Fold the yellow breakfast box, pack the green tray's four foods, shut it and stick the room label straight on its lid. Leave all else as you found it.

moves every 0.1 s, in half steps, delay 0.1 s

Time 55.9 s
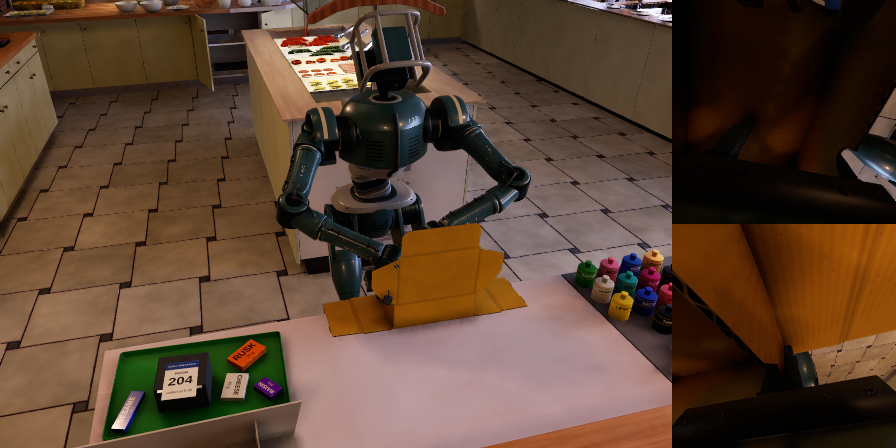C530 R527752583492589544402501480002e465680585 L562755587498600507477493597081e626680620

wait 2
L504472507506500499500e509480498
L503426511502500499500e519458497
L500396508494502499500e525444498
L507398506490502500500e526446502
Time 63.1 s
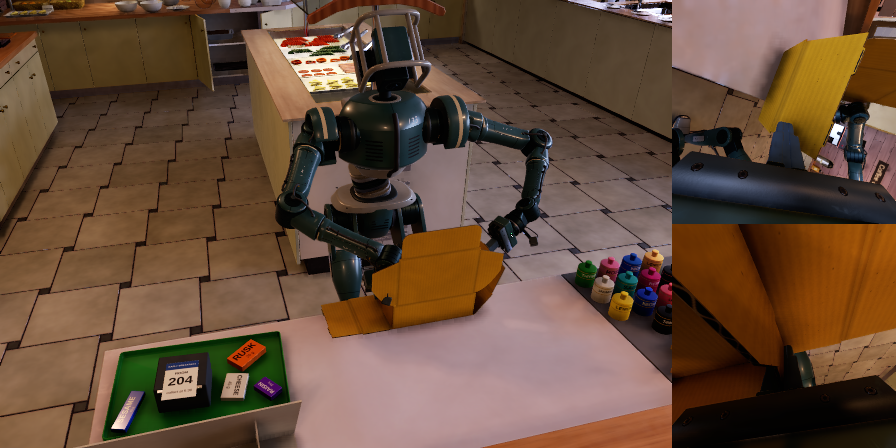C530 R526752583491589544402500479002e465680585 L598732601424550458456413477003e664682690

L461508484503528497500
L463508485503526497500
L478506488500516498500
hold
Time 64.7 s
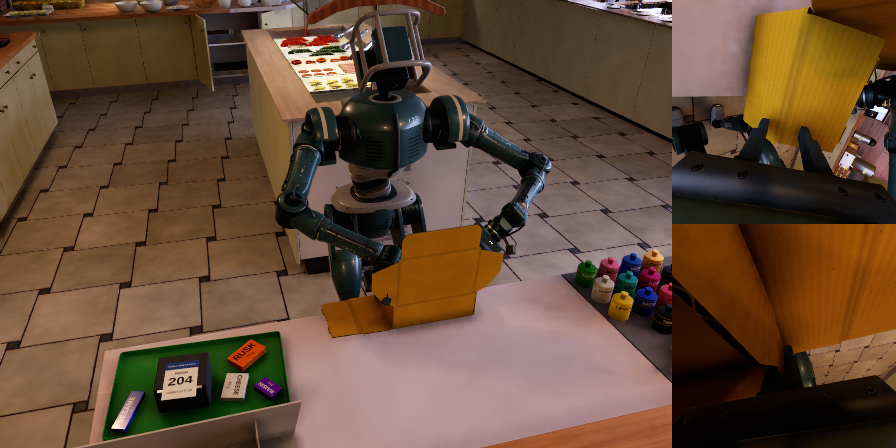C530 R526752583491589544402501479002e465680585 L583734595429568483433427484042e659691669

L492512498507500473500
L494514499509500473500
L496514499508500475497e492494465
L498512500506500475500
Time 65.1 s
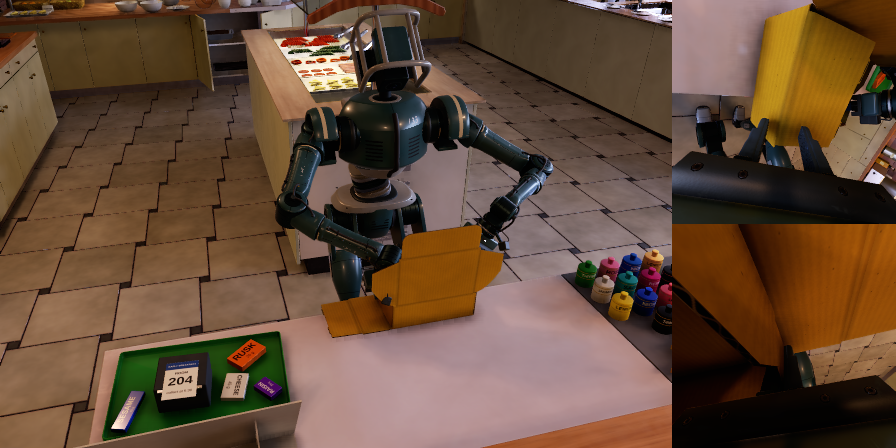C530 R526752583491589544402500479002e465680585 L582735595442580486422440481042e657690664

L498512500506500475493
L500514500509500473500
L500514500509500473500
L502514500509500473500
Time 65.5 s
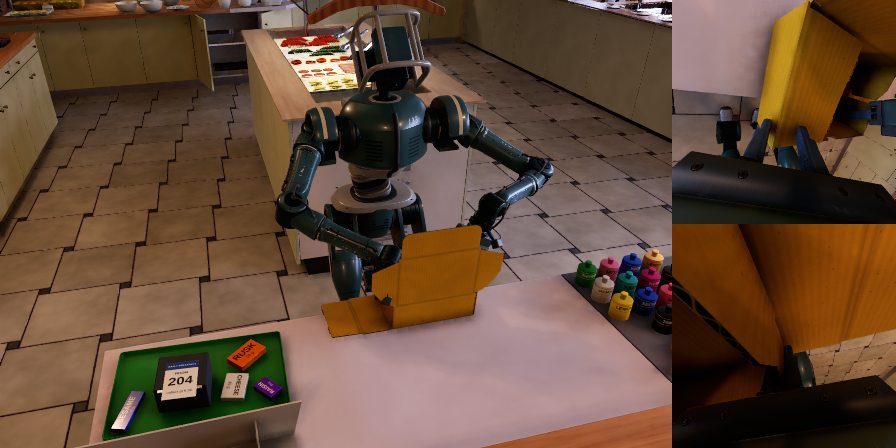C530 R526752583491589544402501479002e465680585 L581737595458590489413456479035e655689656

L502514500509500473500
L502512500509500473500
L500514500509500471507
L498528500510500467500
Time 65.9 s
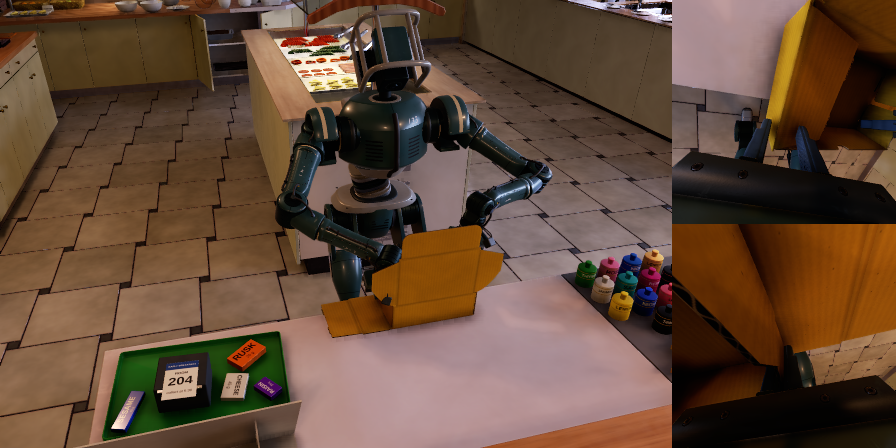C530 R526752583491589544402501479002e465680585 L581738595475597494406475477035e651689648

L494542499510500466510
L494550501510500469500
L496548499506500475500
L500532500504500484500
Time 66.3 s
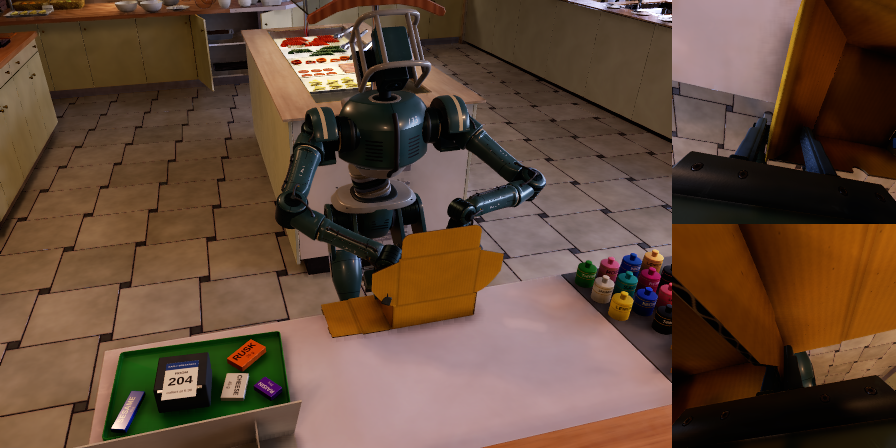C530 R526752583491589544402501479002e465680585 L580744594498600499403498476047e643691638

L502514500503500495460
L506508501506500499460
L510508500510500502460
L514504501509500504461
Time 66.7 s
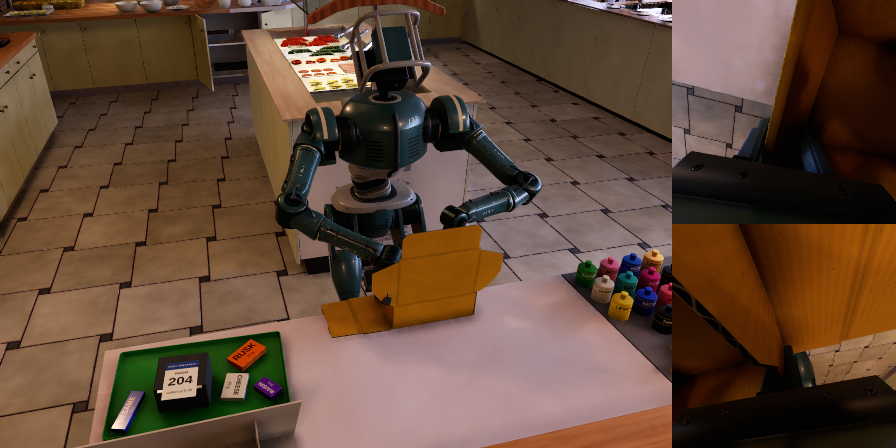C530 R526752583491589544402501479002e465680585 L581749595504600503403505476035e640692637

L511502498509500506500
L512500501509500504500
L512500501510500500500
L502500499508498500500
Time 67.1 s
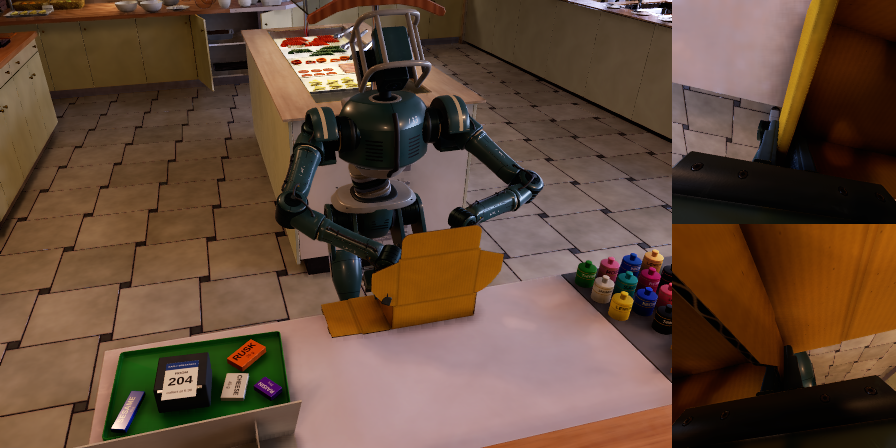C530 R526752583491589544402500479002e465680585 L583749595499600507403500477009e642692638

L502500499
hold
hold
L502500499504498499508
L502502499506498499500
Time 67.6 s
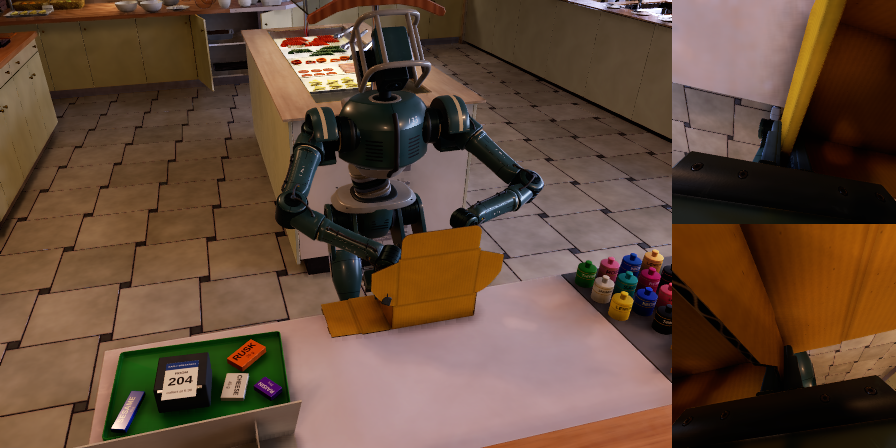C530 R526752583491589544402501479002e465680585 L583749595499600509403501477009e642692638

L500506500516498504500
L500514502525500506508
L500520502531498508508
L500524500529498509500
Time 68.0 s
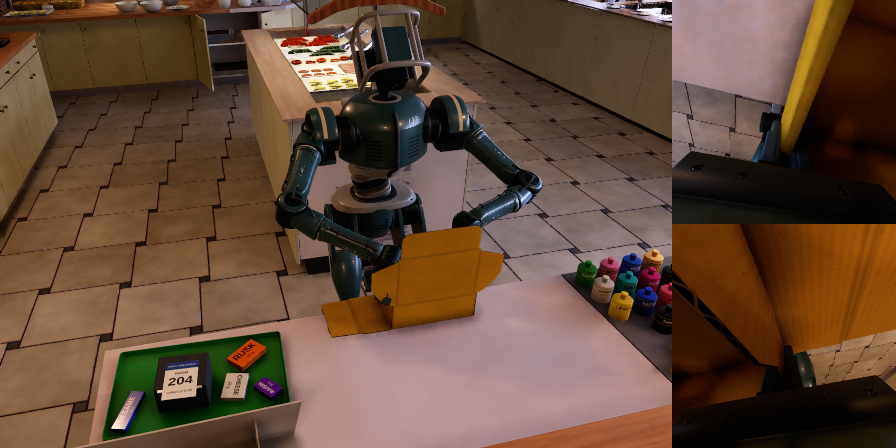C530 R526752583491589544402501479002e465680585 L583749596496598518403500477010e640692637

L498528500519498507500
L500534500510498502508
L500538500e494508501
L500540502503500503500
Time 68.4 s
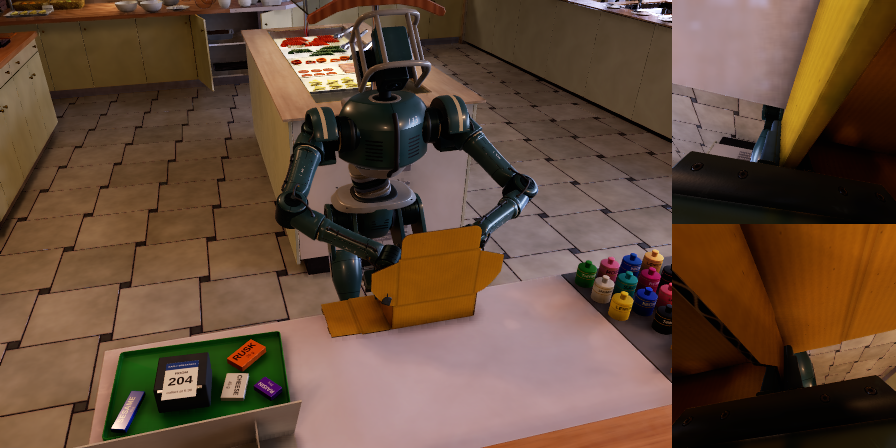C530 R526752583491589544402501479002e465680585 L583753596493595531403500477010e637693635

L499536504
hold
L498532508
L498532508516498504500
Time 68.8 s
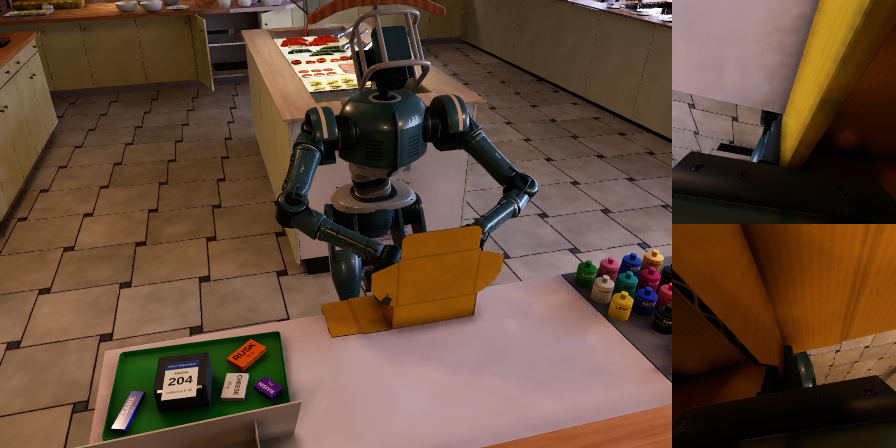C530 R526752583491589544402501479002e465680585 L583754595493596527403500477010e637693635

hold
hold
R494516507505500505524 L499520506510498502490
R494512507 L500510502506498501500
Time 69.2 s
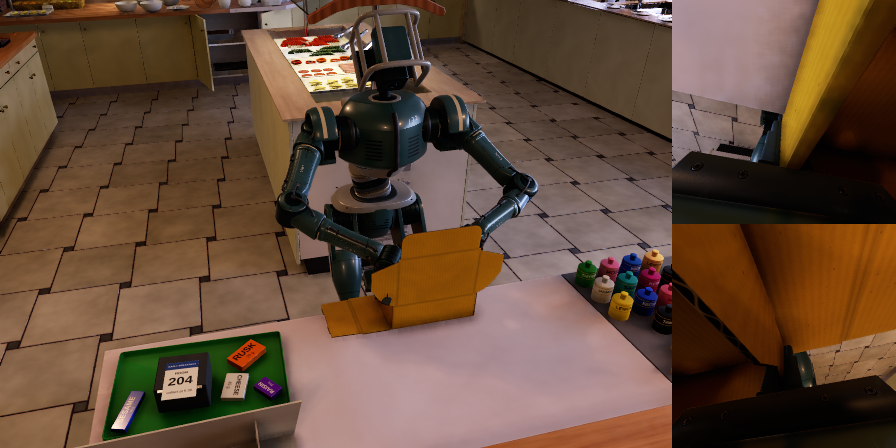C530 R526752583491589544402501479002e465680585 L583754595494596527403500477010e637693635

R495510505 L500508502506500501500
R496498499501500502500
R498482491492500500500
R498462481479498495500
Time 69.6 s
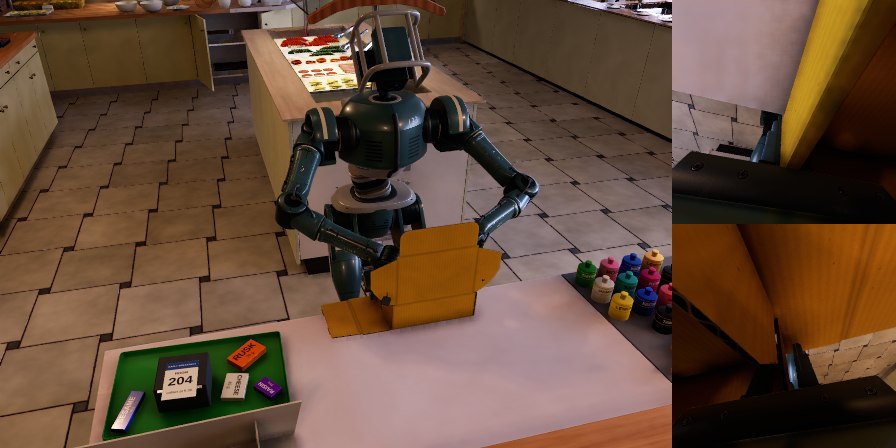C530 R525752583490589544402499479026e464680586 L583754595494596526403500477009e638693635

R499448477471498493500
R499442479469498490500
R500432484470500487500
R497426487473502483500e451456508
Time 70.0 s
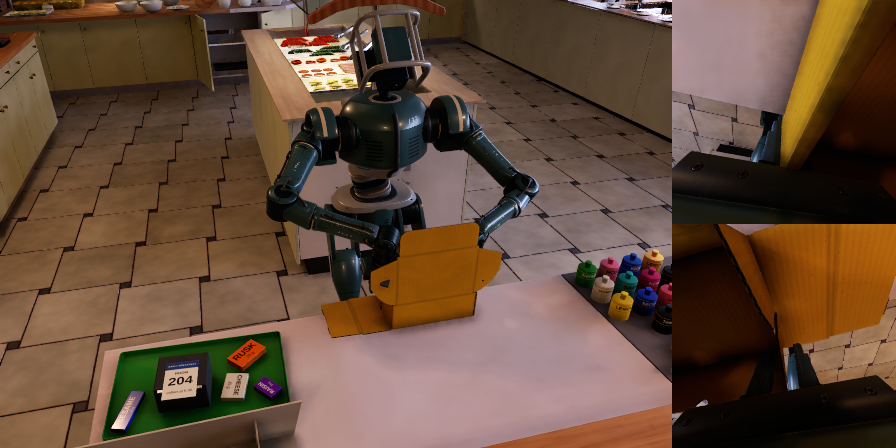C530 R525742579494597525402500478026e458673585 L583754595494596526403500477009e638693635

R479444487481502477500
R458470488488502472500
R445484489491502469500
R449486488493500471500
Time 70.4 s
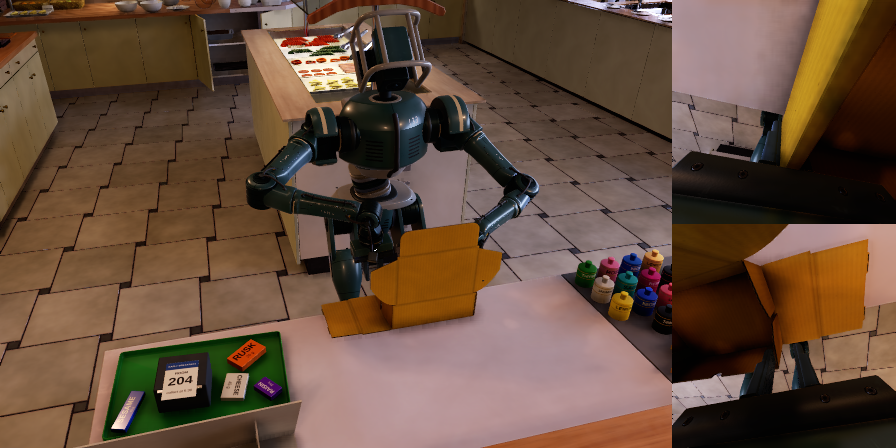C530 R520730577511599510403513479026e442667590 L583754595494596526403500477009e638693635

R469492492496500483500e449512541
Re485536521
R500502500500500500500e499546512
Re506546510
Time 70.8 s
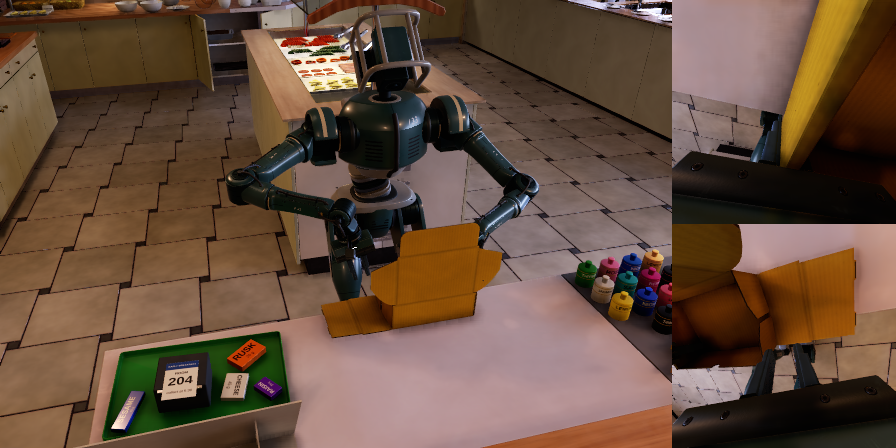C530 R513728575524597506406525478026e430672600 L583754595494596526403500477009e638693635

Re508548510
R502502500e510548511
Re511550513
Re513550514
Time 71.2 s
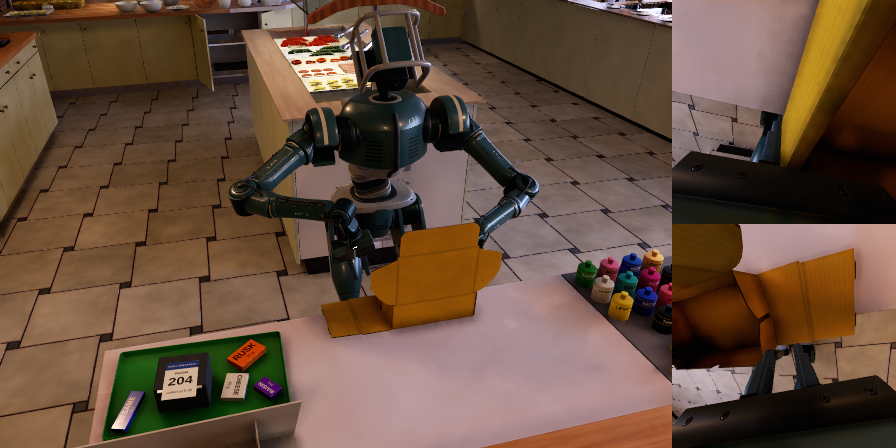C530 R513727575524597506406525478026e432683603 L583754595494596526403500477009e638693635

Re517552514
Re521552515
R502502500e523552516
R500504500500500500474e524552518
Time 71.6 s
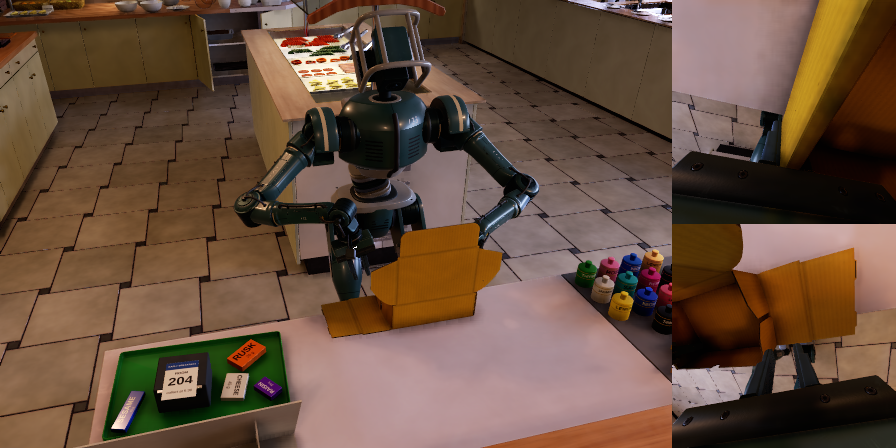C530 R513727575524597506406525478026e435691605 L583754595494596526403500477009e638693635

R481510503503502488500e489534538
R453518509506504475500e439504565
R435522513506506468500
R435522513506508466500
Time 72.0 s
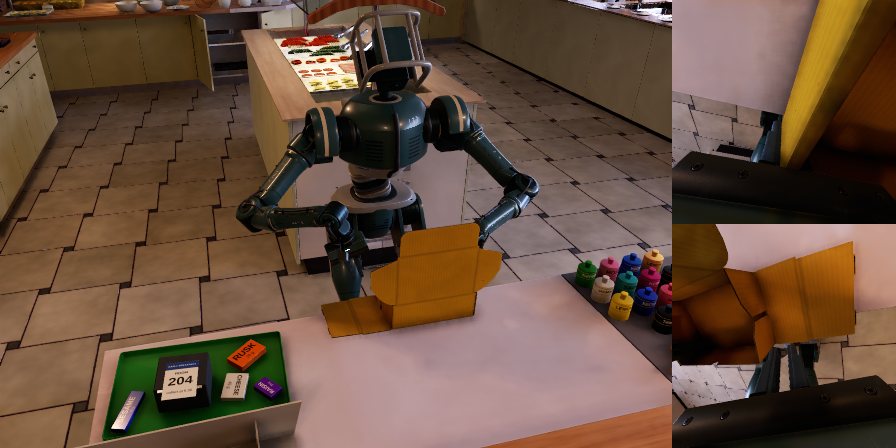C530 R508729576533594507408534480008e431698614 L583754595494596526403500477009e638693635

R435520513506508466500
R436520511506508468500
R439524512503510470500
R444528509503516472500e462462561
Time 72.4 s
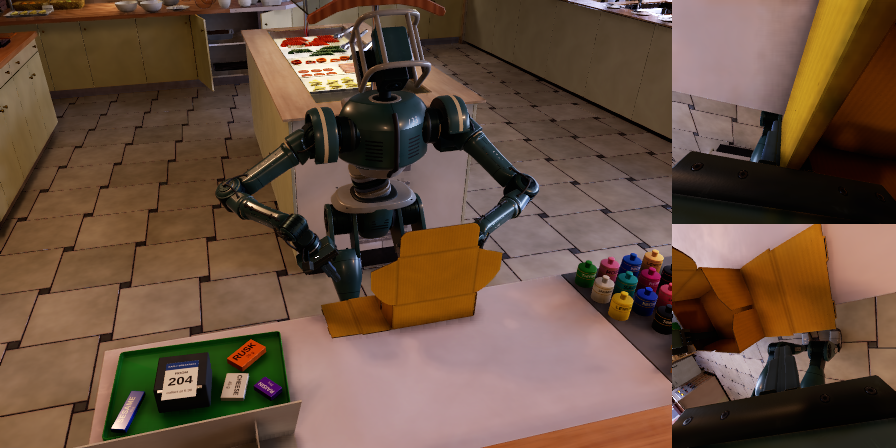C530 R495733579555583508418556487000e415689631 L583754595494596526403500477009e638693635

R453532509502522474500
R461536509499524477500
R463538507499526479500
R465538508501528480500e502530566
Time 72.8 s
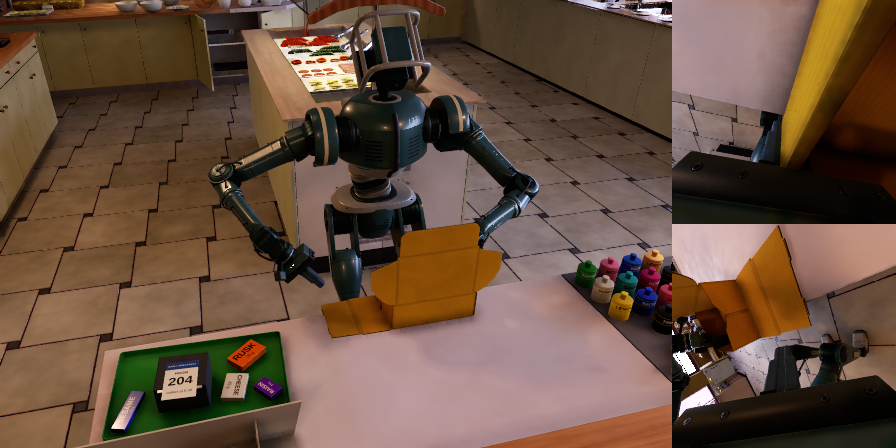C530 R484739580571570500430571498000e408682643 L583754595494596526403500477009e638693635

R468542505501528480500e516552568
R473550500499526479500
R489564487497522479500
R506576477495520478500
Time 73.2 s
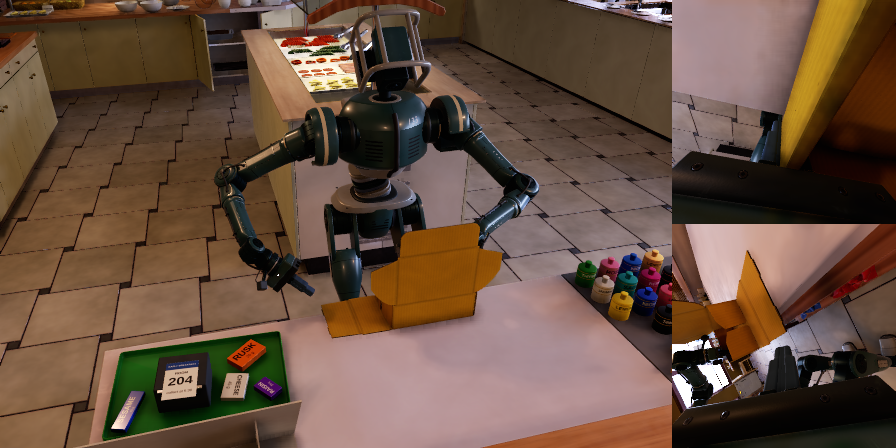C530 R476750581581556482445583512000e414696659 L583754595494596526403500477009e638693635

R513556481496512485500
R508524492
hold
hold
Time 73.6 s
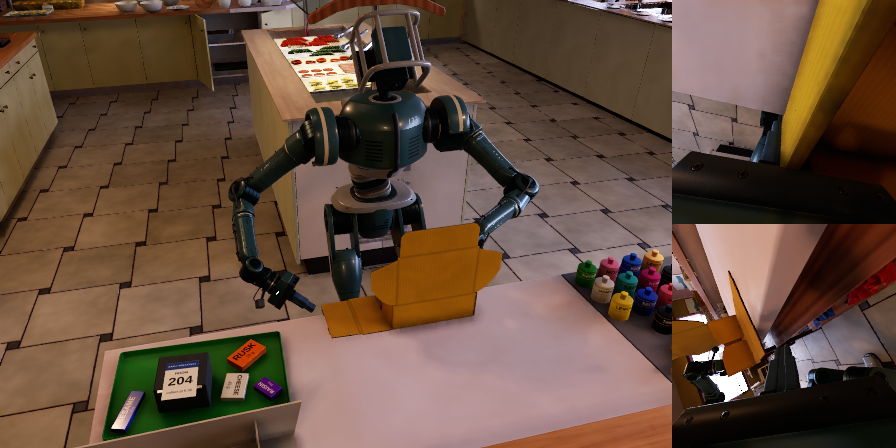C530 R478759577584548474454588513000e419704659 L583754595494596526403500477009e638693635

R531500491500500498500
R560498484
R562480484
R546460491500502500500
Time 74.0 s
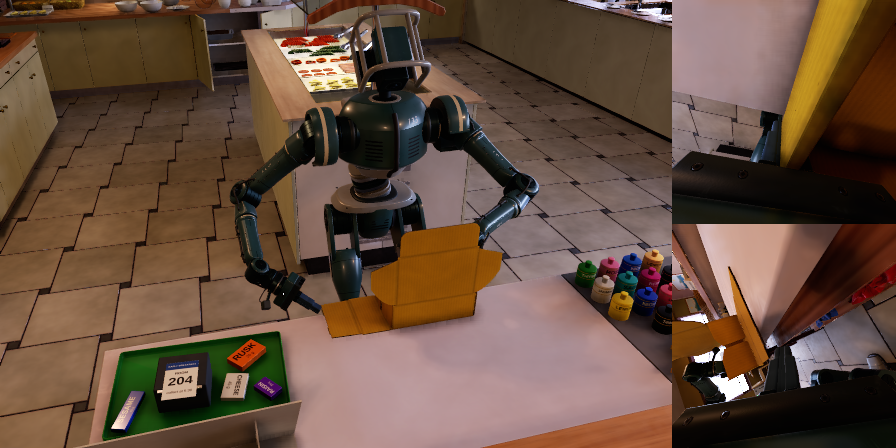C530 R484759576584547475455588514000e421706658 L583754595494596526403500477009e638693635

R533442498e477470492
R532434506 L497508503505500503500
R539434509500494500500
R549438512500488500500
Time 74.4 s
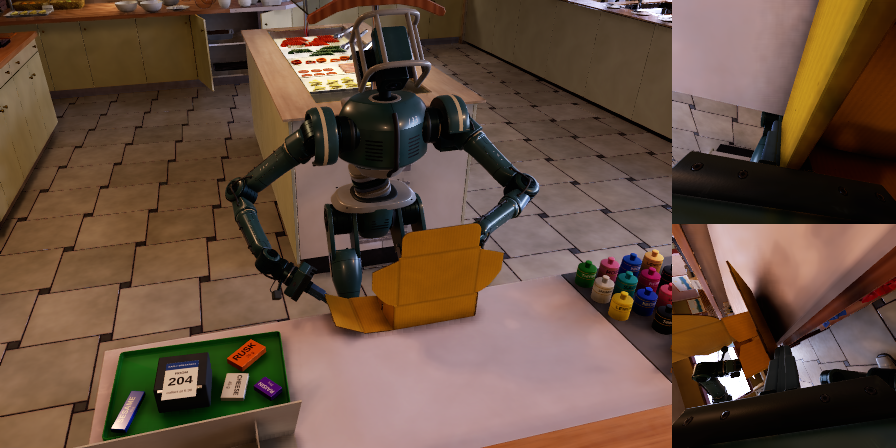C530 R491748575584547473455588514000e417701656 L584754595494596526403500477009e638693635

R560444515502482499500
R568450517504476501500
R563456511501470502500
R562466509501468504538
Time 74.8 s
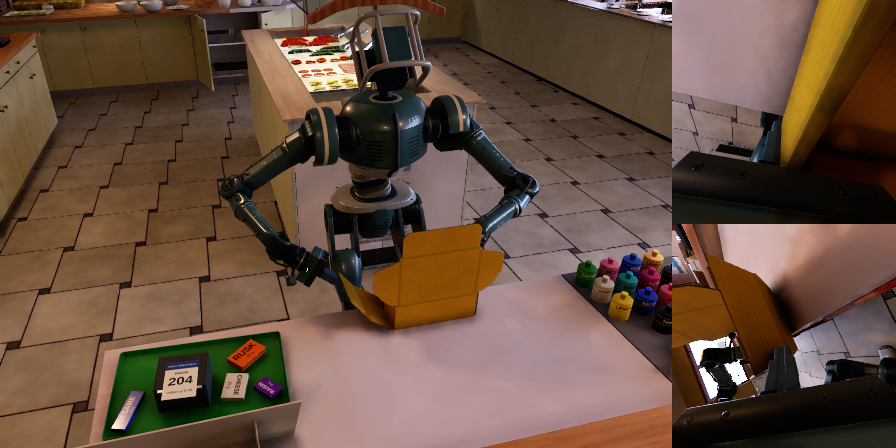C530 R503735578586548484453588509000e415697648 L584754595494596526403500476009e638693635

R556484507501468506500
R548500506501470504500
R542508504501472504500
R538508503501474504500
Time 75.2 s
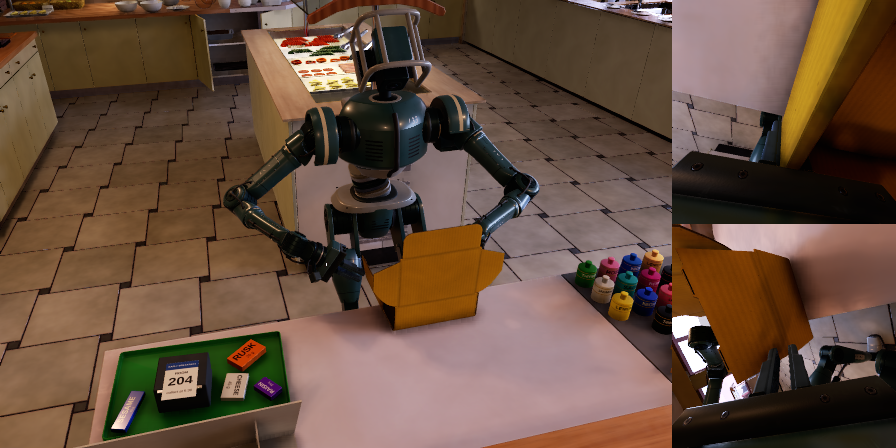C530 R515731580586552504449586497018e421701636 L584754594494596526403500476009e638693635

R524504502500484502500
L495508505
R500500500500500500500
hold
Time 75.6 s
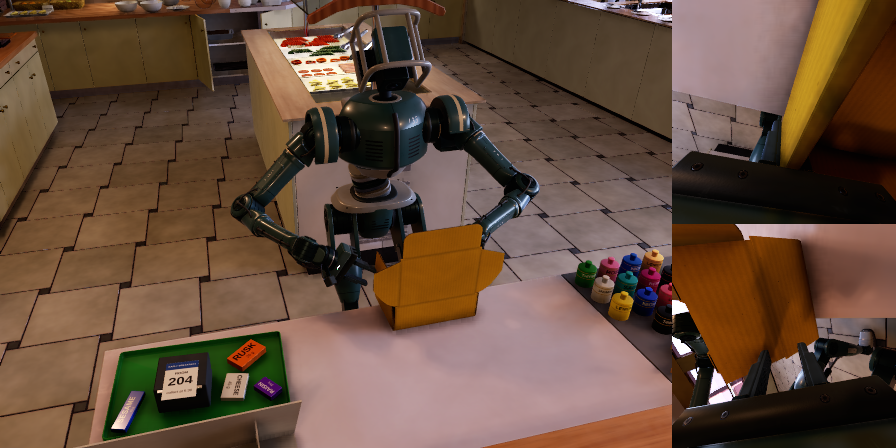C530 R520732580584553515448585491038e426704630 L584754594493596526403500476009e638693635

R502500499500500502489
R513498497499496504500
R523496497499492504500
R530496497499490506500
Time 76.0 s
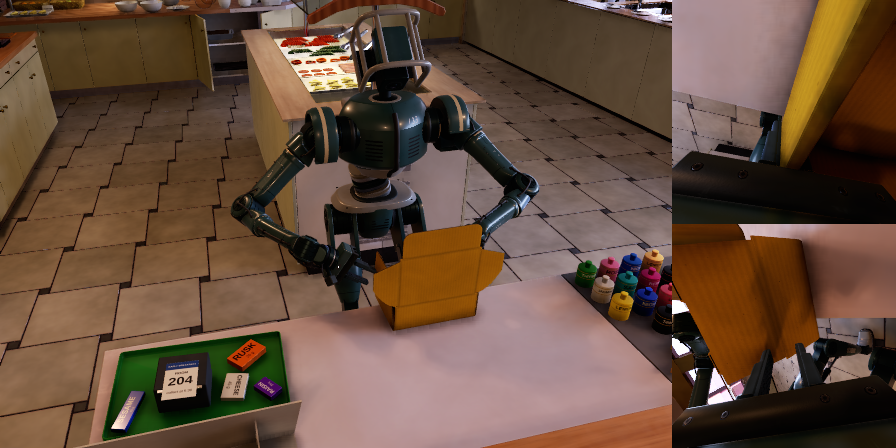C530 R521732580583554516447584490027e427704629 L584754594494596526403500476009e638693635

R530496497498492508512
R523504497497496514500
R519514498495500519514
R513514499494500523500
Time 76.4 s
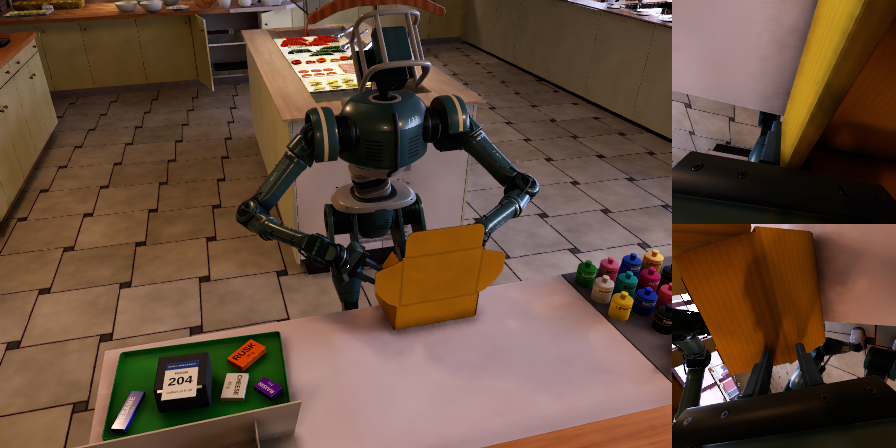C530 R526732580578560520442580485037e431705623 L583754594492596526403499475009e638693636

R510514500493500527500
R508512502493500527500
R508512502493500527500
R506512501493500527500
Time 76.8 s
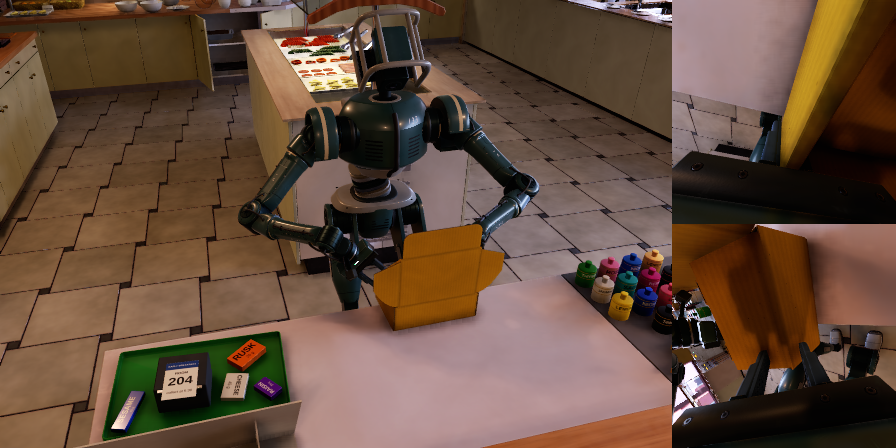C530 R528734580565574516428567482042e434704618 L584754594494596526403500476009e638693635

R504510501493500527497
R502510500493500527500
R502512500496500526496
R500512500496500526500
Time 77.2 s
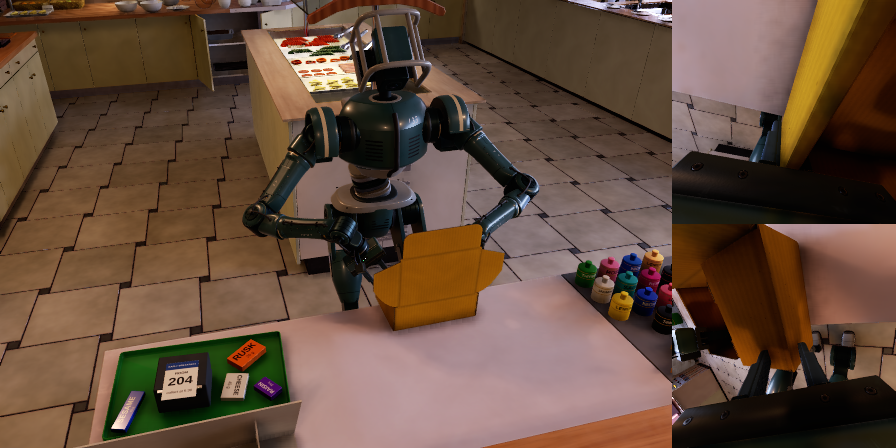C530 R528735580550586512417551479039e439703612 L584754594493596526403500476009e638693635

R498512500493500527500
R498510500493500527500
R498510500493500527500
R498512500493500527500
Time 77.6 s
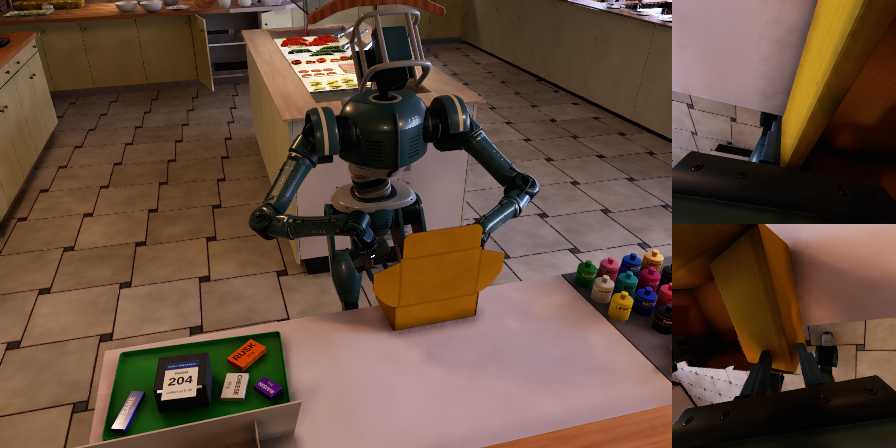C530 R529737580533594508409534477035e444702607 L584754594493596526403500476009e638693635

R500514500493500529506
R502526500492500533500
R503540503491500535508
R505548503494500532500
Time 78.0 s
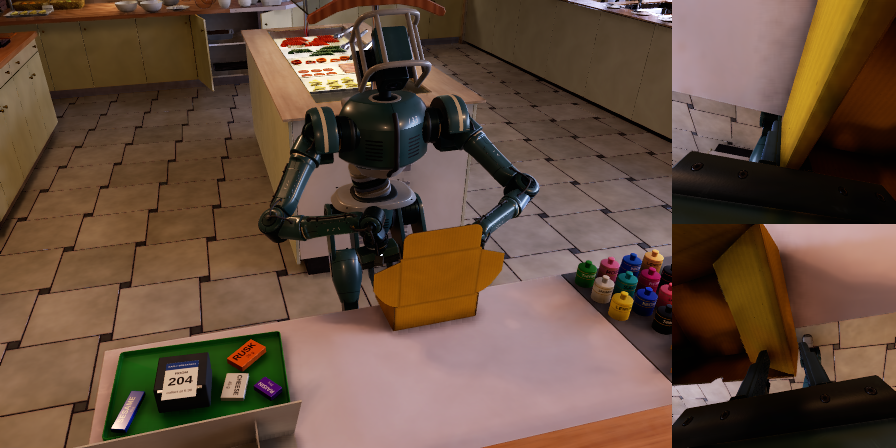C530 R529739580513599503404513475041e452702602 L584754594494596526403500476009e638693635

R503546503494500525500
R500530500496500516500
R498514500499500506460
R493506496503500503460
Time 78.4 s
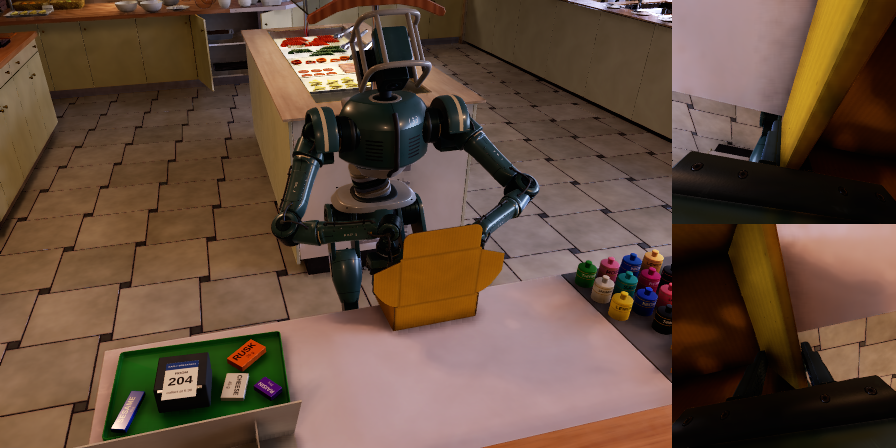C530 R530747581496600499403495475047e461704600 L584754594493596526403500476009e638693635

R489506495508500502460
R489504495510500500490
R490502498510500500490
R490502498512500501490
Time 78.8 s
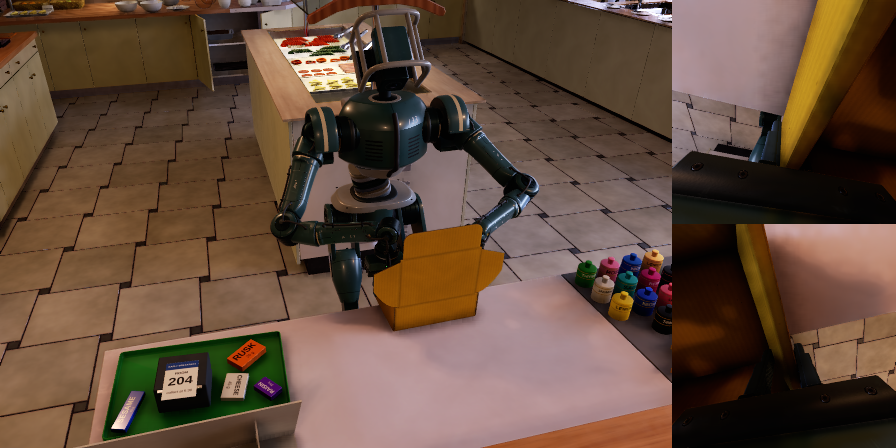C530 R528748580496600503403496476028e460704600 L583754594493596526403500475009e638693635

R488498497510502500490
R490502498507500504490
R492502498503500505490
R495502497501500506491
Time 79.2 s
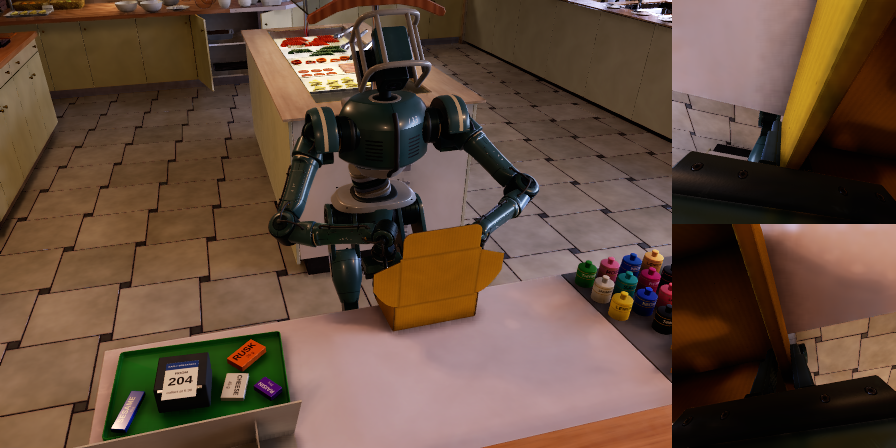C530 R527747580498600509403500475018e458703600 L583754594493596526403499475009e638693635

R497502497501500506492
R499502498501500506494
R500502500499500504495
R500502500499500504495
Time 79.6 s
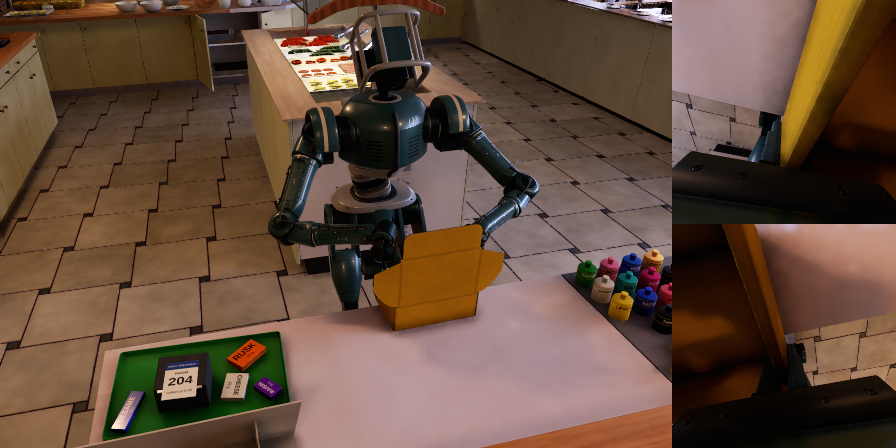C530 R526747580497599510403500475009e458703600 L583754594493596526403500475009e638693635

R500500498501500504495
R500500498
hold
R500502500499500504508
hold
R500502500503500505500e504494491
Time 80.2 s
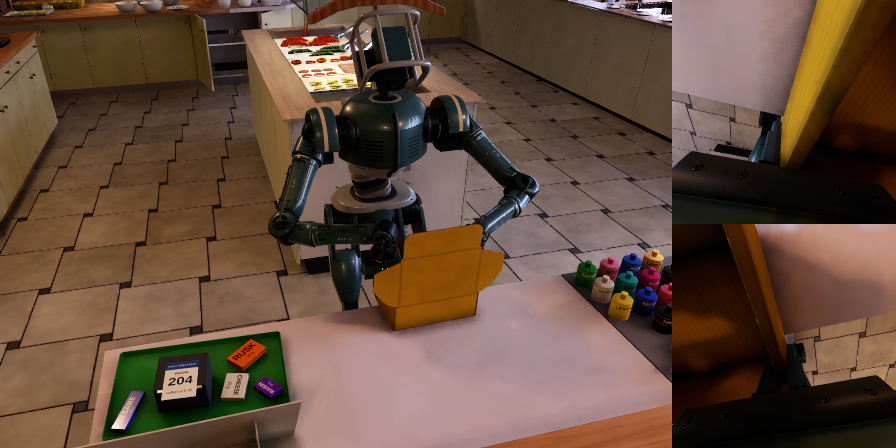C530 R526747580497599510403499475009e458703600 L583754594493596526403500475009e638693635

R500508500513500505508e508486483
R500514502523500506500e515482481
R497520503529502507508e519480480
R497524503529502509500e521482480
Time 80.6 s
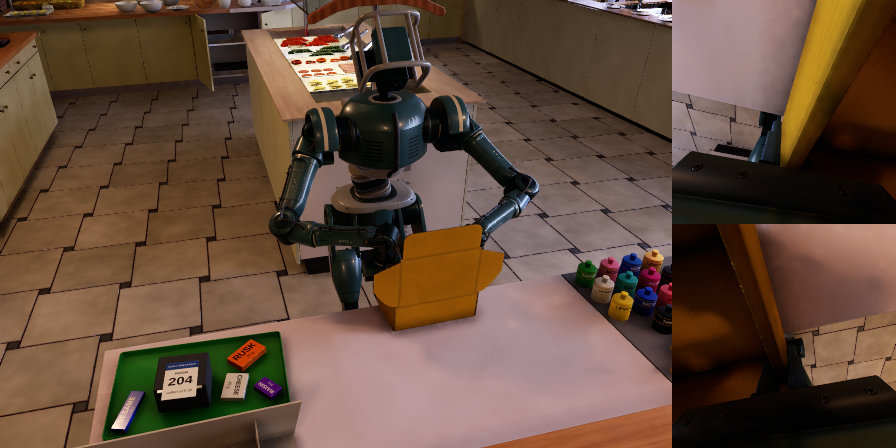C530 R526748580495598518403500475010e459701598 L583754594493596526403500475009e638693635

R498526501519500505500e517492490
R498530500510500502500
R496534501
R495540503505500503500
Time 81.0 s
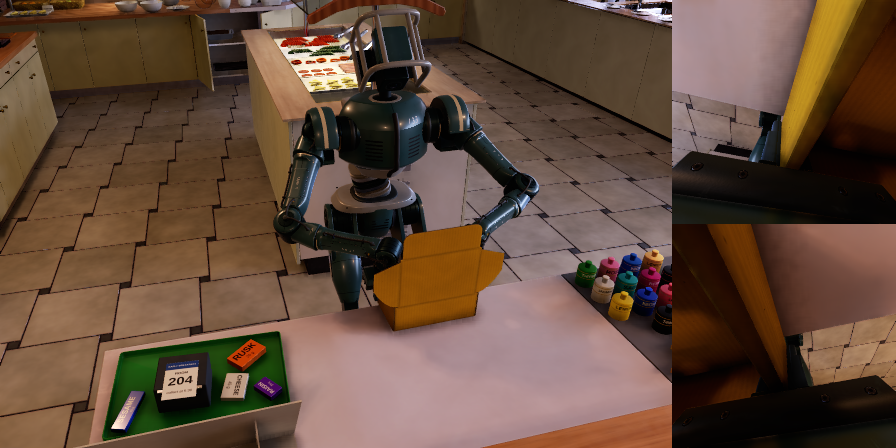C530 R526752580493595530403501475010e462699595 L583754594493596526403500476009e638693635

R495536505
hold
R494532509
hold
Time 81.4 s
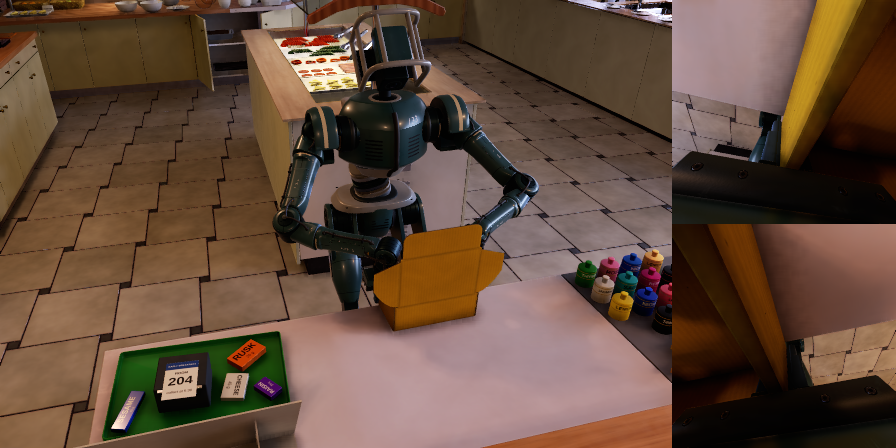C530 R527753579494596526403501475010e462699596 L583754594493596526403500476009e638693635

hold
R495520505511500505490 L499506506506504501517
R497510503506500501500 L499502506
R498508501 L499502506506502501500
